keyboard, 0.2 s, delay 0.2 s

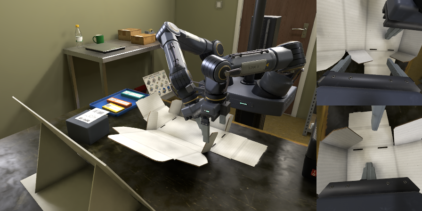R 181 496 831, 42 85 -33, -61 0 -79, 0. L 189 426 724, 9 99 11, 61 -15 78, 109. Base. Camera 515, 0 42 91, 100 1 0

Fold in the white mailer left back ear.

L> d13 r5 w15 i1 l1 x1
